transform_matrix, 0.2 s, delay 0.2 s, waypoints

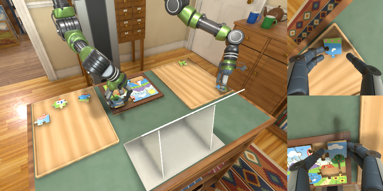R 530 -114 46, 0 -1 -100, -5 -100 1, 55, tips 0 -36 145, 12 36 147, -12 36 147. L 659 420 40, 2 1 -100, 70 -71 1, 56, tips 0 37 145, 12 -36 146, -12 -36 146. Base. Camera 1061 -284 585, -64 36 -68, 48 88 2
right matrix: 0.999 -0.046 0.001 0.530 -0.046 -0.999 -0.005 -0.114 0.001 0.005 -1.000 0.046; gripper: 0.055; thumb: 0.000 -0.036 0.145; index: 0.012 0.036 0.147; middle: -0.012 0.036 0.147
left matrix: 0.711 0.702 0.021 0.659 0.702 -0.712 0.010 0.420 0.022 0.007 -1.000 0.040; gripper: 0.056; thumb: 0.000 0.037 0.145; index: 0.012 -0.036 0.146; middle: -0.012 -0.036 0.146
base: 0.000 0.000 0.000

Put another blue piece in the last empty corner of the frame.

right matrix: 1.000 -0.008 0.003 0.526 -0.008 -1.000 -0.004 -0.111 0.003 0.004 -1.000 0.043; gripper: 0.041; thumb: 0.000 -0.031 0.145; index: 0.012 0.032 0.146; middle: -0.012 0.032 0.146
left matrix: 0.602 0.798 -0.008 0.665 0.798 -0.602 0.006 0.434 0.000 -0.010 -1.000 0.034; gripper: 0.055; index: 0.012 -0.036 0.147
